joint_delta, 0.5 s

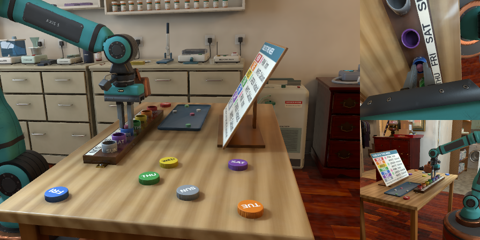R joints 12 -20 133 0 67 -82, 419 -75 816, 0 0 -100, -94 34 0, 16. Camera 489 -1068 1091, 9 96 -26, 99 -10 -3

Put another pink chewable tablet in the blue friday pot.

R503498501504498495515
